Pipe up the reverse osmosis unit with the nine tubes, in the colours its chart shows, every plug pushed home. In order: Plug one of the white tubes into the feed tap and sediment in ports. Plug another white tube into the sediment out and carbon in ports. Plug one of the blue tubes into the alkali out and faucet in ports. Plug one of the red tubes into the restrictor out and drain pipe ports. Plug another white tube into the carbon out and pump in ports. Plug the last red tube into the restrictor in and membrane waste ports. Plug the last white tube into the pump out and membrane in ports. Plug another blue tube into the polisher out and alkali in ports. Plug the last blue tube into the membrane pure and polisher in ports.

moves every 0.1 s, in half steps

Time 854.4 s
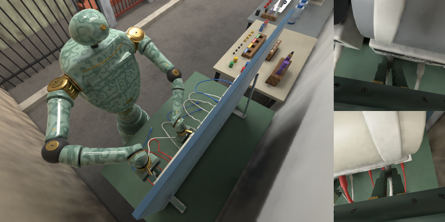C559 R477707277530592475436500423012e391638291 L525753333537588470437501423012e503677416

R512504488490500486500
R512504488492500488500
R512504488
R514504488500500500500
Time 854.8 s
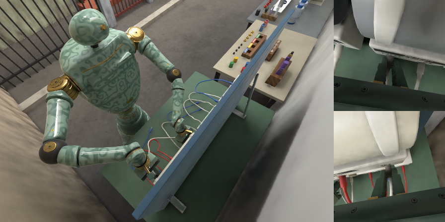C559 R477707277534590472436500423012e389639290 L525753333537588470437501423012e503677415

R514502490504500504500
hold
R514502490500500500500
hold
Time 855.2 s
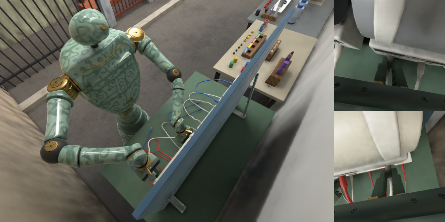C559 R477707277531591474436500423012e390639291 L525753333537588470437501423012e503677415

hold
R504500496 L506502496
R498500502498500498517e490488498 L498500502496500498518
R496500504e490492498 L498498502
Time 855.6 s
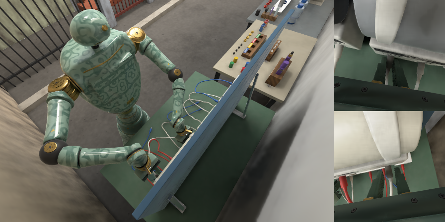C559 R478707277532591474436500423029e389638290 L525753333538587469437500423029e504676417

Re498496500 L498498502
hold
R498496500 L496498502
R498494502 L496494504
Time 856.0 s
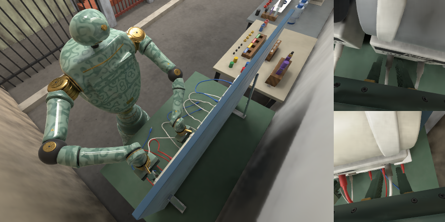C559 R477707278532591473436500423029e389637290 L524753334538587469437500423030e504676417

R494484506 L494484506
R486468514 L486468512
R476456524 L476452522
R467454543504500504500 L467438537504500504500
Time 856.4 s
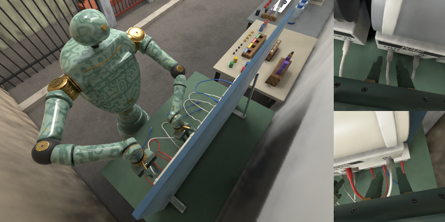C559 R473700281532591474436500423029e386634290 L520745337538587469436500423030e508674421

R459458559508500508500 L461428551506500508500e541460539
R451472579510500512500 L455426563510500512500e543452545
R443486593512500516500 L451428575512500514500e539454545
R442494601512500518500 L449430579514500516500e535454547
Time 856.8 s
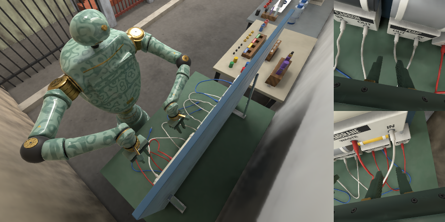C559 R463694298524595480436501423029e381628290 L511729352530592475436500423030e517665431

R442498605514500520500 L449432581514500518500e529450544
R440502607514500520500 L449432583516500518500
R440502607516502520500 L449432585516500518500
R440502607516502520500 L447432585516500518500
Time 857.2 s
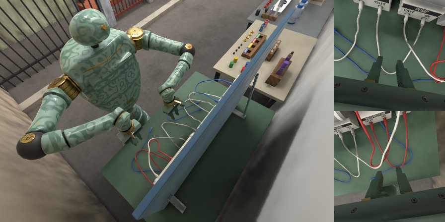C559 R451694321512599490435500424029e382622291 L500715369519597484436500423030e523654441

R442500603514500518500 L447432583516500518500
R447500593512500516500 L447432583516500518500
R457500577512500514500 L449434581514500518500
R469500555510500510500 L455440573514502518500
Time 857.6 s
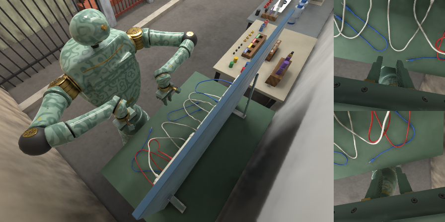C559 R441694339502600498435500424029e387618293 L490701387507600494436500423030e525642449

R481500534506500506500 L461450561512502514500
R490500516 L471464544510500510500
L482478528
L490490514504500504500
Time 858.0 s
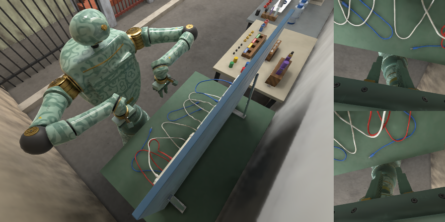C559 R439694342501600500435500424029e388617294 L485694395501600499436500424030e526635454

L496496504
hold
hold
hold
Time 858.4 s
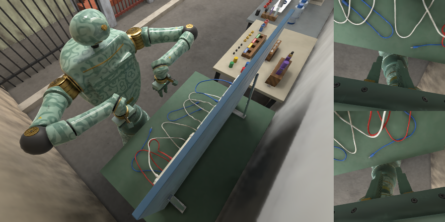C559 R439694342500600500435500424029e388617294 L484694395500600500435500424030e526635455

B500505500
B499513500
B498521500
B497529501
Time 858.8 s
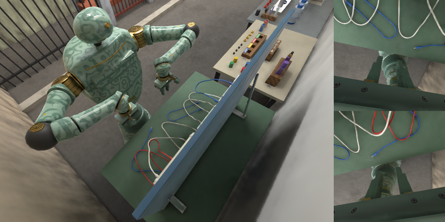C559 R443694347501600500435501424029e391617298 L488694400501600500435500424030e528635459

B497537501
B496543501
B496547501
B496550501
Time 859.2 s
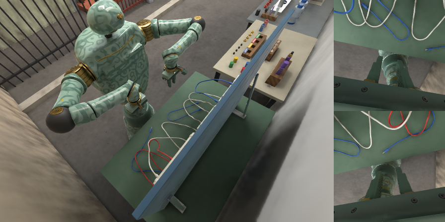C559 R454694362501600500436501423029e402617312 L499694416500600500436500423030e538635473

B496551501
B495551501
B496548501
B496543501
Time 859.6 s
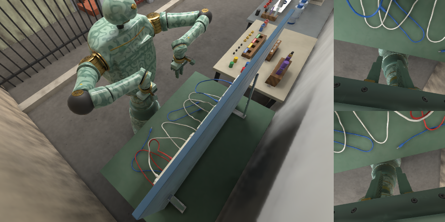C559 R467694380500600500436500423029e415617330 L511694434500600500436500423030e551635491

B497537501
B497530500
B498522500
B499513500
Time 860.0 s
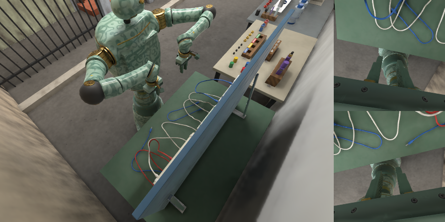C559 R474694390500600500436500423029e422617341 L518694444500600500436500423030e558635503

R496500498
hold
hold
hold
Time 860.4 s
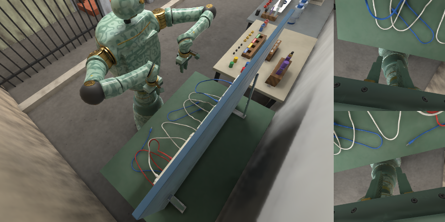C559 R473694390501600500436501423029e423617342 L518694444500600500436500423030e559635503

hold
R502506502502506502500
R502516502504512504504
R506530504506522508500
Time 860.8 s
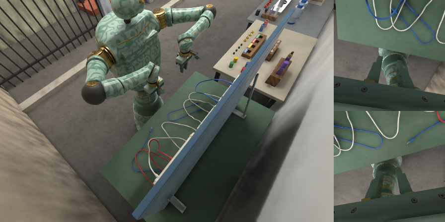C559 R474696390498600502431501427033e424618342 L518694444500600500436500423030e559635503

R510542506510530512500
R512552508516540512500
R514560510518546512500
R514564510520548512500
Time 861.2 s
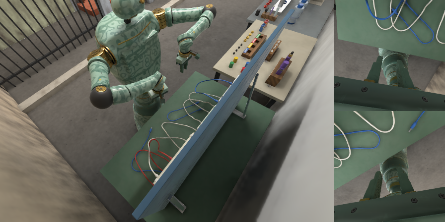C559 R477708392491598515413500451033e428625341 L518694444500600500436500423030e559635503

R516564512522548510500
R516564512522548508500
R514564510524550506500
R514564510524550502500
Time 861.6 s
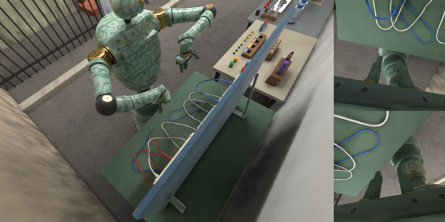C559 R480723394494594534401499486033e429637340 L518694444500600500436500423030e559635503

R516564510524550500500
R518564510524548498500
R518564512524548496500
R516564510524550494500
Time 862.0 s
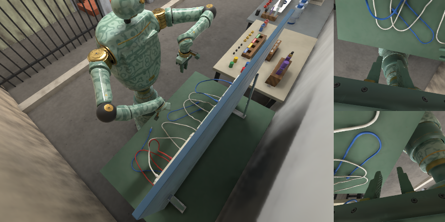C559 R484737397510586549402500521033e424651339 L518694444500600500436500423030e559635503

R516562510522550492500
R514556508520544492500
R512546508516536490500
R510532504512528492500
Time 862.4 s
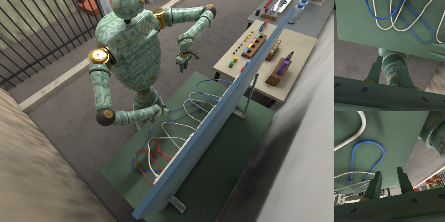C559 R486748399530578554413500549033e418663340 L518694444500600500436500423030e559635503

R506518502508518494500
R502508502
hold
hold
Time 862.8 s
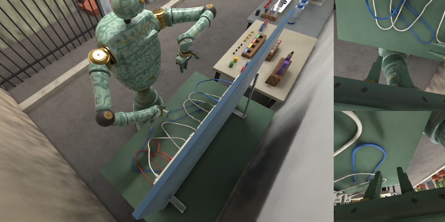C559 R487750399535576554416500554033e416666340 L518694444500600500436500423030e559635503

hold
R506510504
R512524508
R518542512
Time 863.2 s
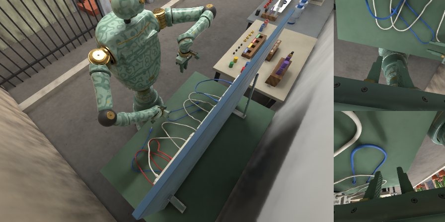C559 R488754400534576554416500554033e418667341 L518694444500600500436500423030e559635503

R520554514500502500500
R514552512
R506540506
R502526500
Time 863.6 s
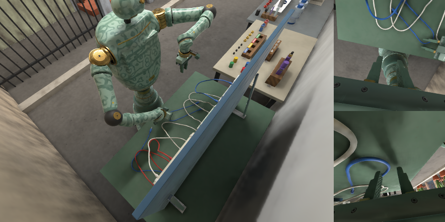C559 R491764402535576555416500554033e421676346 L518694444500600500436500423030e559635503

R502512498
R500504500
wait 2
R500500500
R500500500500500500466
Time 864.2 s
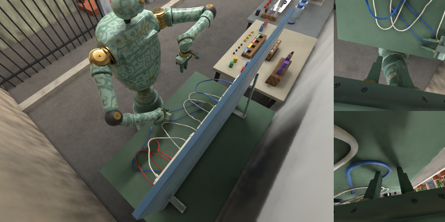C559 R491764402535576554416500554033e421677346 L518694444500600500436500423030e559635503

R500498500
hold
hold
hold
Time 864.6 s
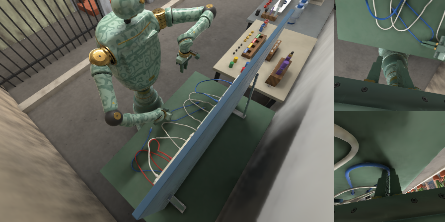C559 R491764402535576555416500554005e421677346 L518694444500600500436500423030e559635503

R498494500
R496488500 L500500500500500500510
R486478494
R474470488
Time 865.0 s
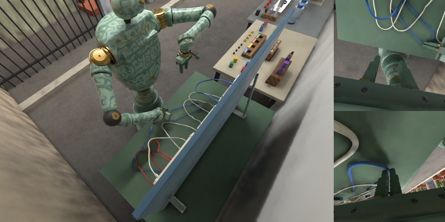C559 R489761401535576554416500554005e420675345 L518694444500600500436500423040e559635503

R460462481
R450458477
R446452475
R448448473500498502500
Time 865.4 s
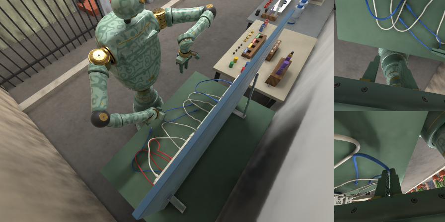C559 R479752396535577554416500554005e409667340 L518694444500600500436500423040e559635503

R456440473498498502500
R464432477496496502500e454444485
R474422478496496502500 L500498502502496502500
R482416478496496504500 L504498502504490504500
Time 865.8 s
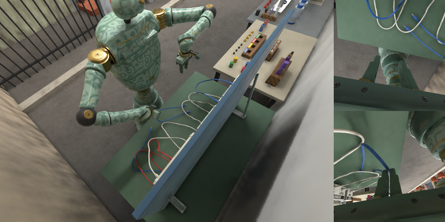C559 R472736390533579552415501553005e398656337 L518694444499600501438500422040e559635503

R484412480496494504500 L508498500506480510500
R486412480496494504500 L512496500508472516500
R492412482496494504500 L518496502510464520500
R500412484496494504500 L522496502512458524500
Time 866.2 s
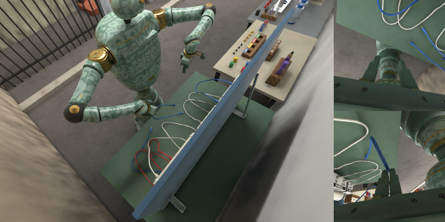C559 R470718386529581551413500550005e390646337 L521694444486599506457500410040e559634506

R508410488494494504500 L522496502510454526500
R514410490494494504500 L522496500508452528500
R518410492496494504500 L522496502506452528500
R520410494496494502500 L522496502502454528500
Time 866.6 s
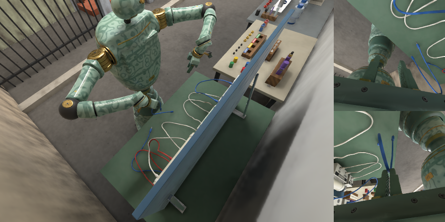C559 R473699383526584548412500547005e390638337 L526693443465593503491500400040e559636512

R522410492496494502500e522452500 L520496500500458528500e496510526
R522414492496494504500 L518496500498460524500e497520536
R524416494496496504500 L514498502498468518500e497520532
R526420496494496502500 L508498502498478512500
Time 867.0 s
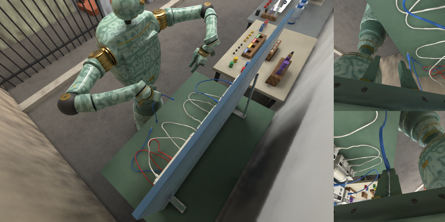C559 R478680381522586546410500544005e395629337 L530692443450586492518501402040e558639520

R528422496 L504496500498490506500
R528430498496496502500 L500500500498496502500
R526438498 L500500500
R524446498498498502500
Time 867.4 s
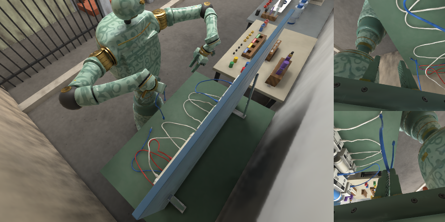C559 R484666380520587544409500542005e401620338 L530692443449585489521500402040e558640521

R518462498
R510476500e510478506 L498498500
R504488500e506486504
hold
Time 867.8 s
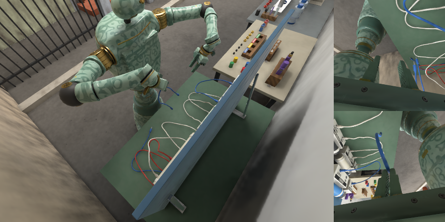C559 R486662380520588544409500541005e404616340 L530692443449585489521500402040e558639521

hold
hold
hold
hold
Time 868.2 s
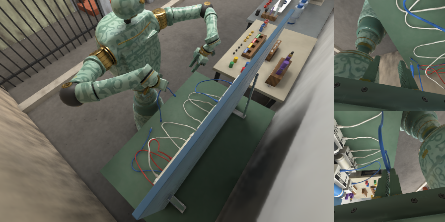C559 R486662380520588544409500541005e404616340 L530692443449585489521500402040e558639521

hold
hold
hold
hold
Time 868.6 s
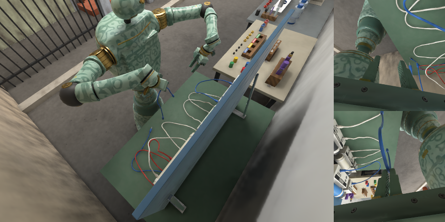C559 R486662380520588544409500541005e404616340 L530692443449585489521500402040e558639521

hold
hold
hold
hold
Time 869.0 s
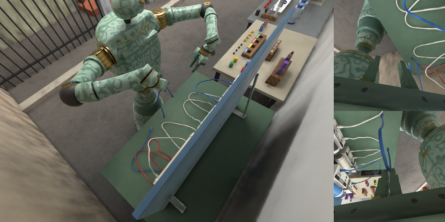C559 R486662380520588544409500541005e404616340 L530692443449585489521500402040e558639521

hold
hold
hold
hold
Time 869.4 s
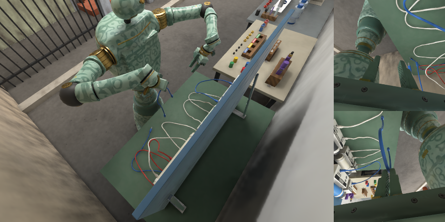C559 R486662380520588544409500541005e404616340 L530692443449585489521500402040e558639521

hold
hold
hold
hold
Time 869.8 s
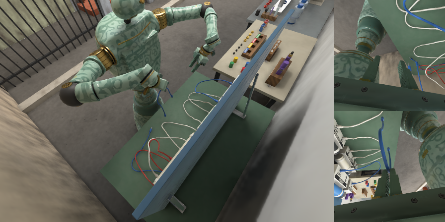C559 R486662380520588544409500541005e404616340 L530692443449585489521500402040e558639521

hold
hold
hold
hold
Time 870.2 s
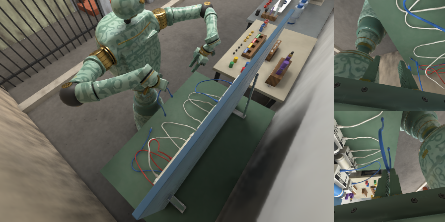C559 R486662380520588544409500541005e404616340 L530692443449585489521500402040e558639521

hold
hold
L492504490500496504500
L484510476498492506500
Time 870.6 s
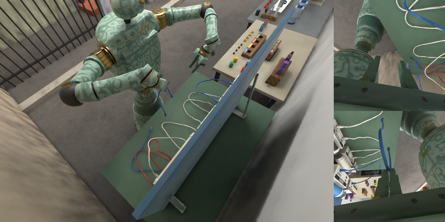C559 R486662380520588544409500541005e404616340 L529693442448585488523500403040e558640521

L469520454498486508500
L457528433496480512500
L445534415494474516500
L441538407492470518500
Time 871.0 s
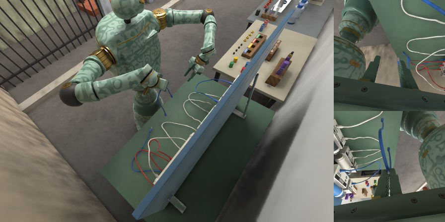C559 R486662380520588544409500541005e404616340 L519699426443579478537501407040e559645512

L443536413490470516500
L451532425490474514500
L463522445492482510500
L477514464494488506500
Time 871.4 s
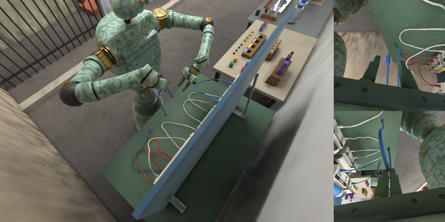C559 R486662380520588544409500541005e404616340 L510705412440572465551501414040e558653502

L490506484
L496500496
hold
hold
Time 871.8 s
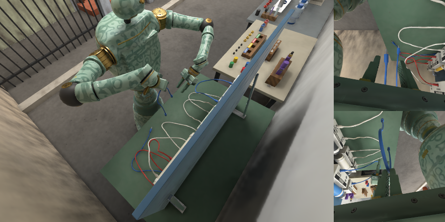C559 R486662380520588544409500541005e404616340 L509705411440571463553500415040e558654501

L488504496
L476510490
L460516483
L452520477
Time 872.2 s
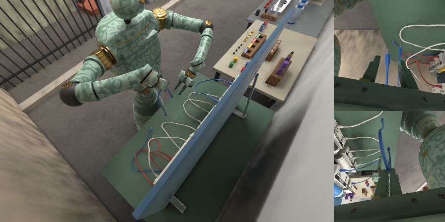C559 R486662380520588544409500541005e404616340 L503708408440571463553500415040e557655497

L452524475498498502500
L458522477
L470518484500500500500
L484510490
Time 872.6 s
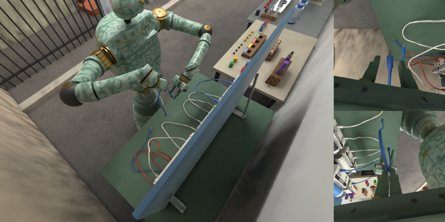C559 R486662380520588544409500541005e404616340 L495713404440571463553500415040e555658490

L492504494
hold
hold
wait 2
L504496502498500502500
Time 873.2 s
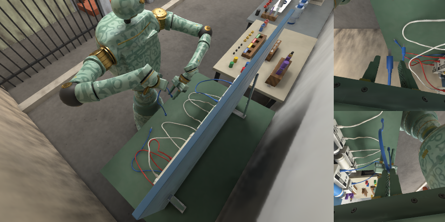C559 R486662380520588544409500541005e404616340 L495713403440571463553500415040e555658489

L506492502496500504500
hold
L500498502500500502460
hold
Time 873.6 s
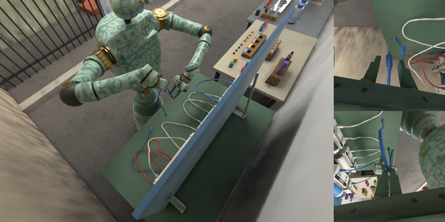C559 R486662380520588544409500541005e404616340 L496712404439569462553500415023e555659491

hold
hold
L500498502
L504492502502504496500
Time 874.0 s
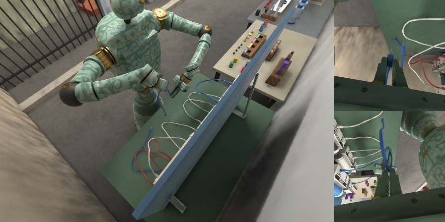C559 R486662380520588544409500541005e404616340 L496712404438569462553500415012e555659491

L506482504504510492500
L512466506508516484500
R498498500500500498500 L518452508512524476500
R500500502504502496500 L522440512516532470500
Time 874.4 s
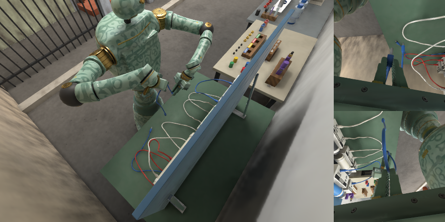C559 R486662380520587544409500541005e404616340 L498706405443577472543499410012e556651487

R500500504508504496500 L526432514515536464500
R502500504514508494500 L528426514513538460500
R502500506518510492500 L528426514509538460500
R502500506518510490500 L528426514507538460500
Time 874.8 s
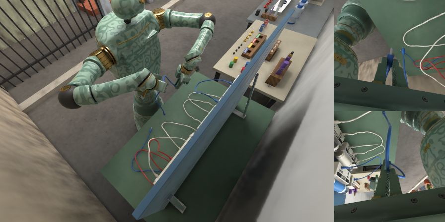C559 R487662381526582551411500546005e401620339 L505691408462592493517499401012e553632478

R502498506518510490500 L528426512505538458500
R504498506520510490500 L528426512501538458500
R504500506520512488500 L528426512499538458500
R504498506520512488500 L526424506497540460500
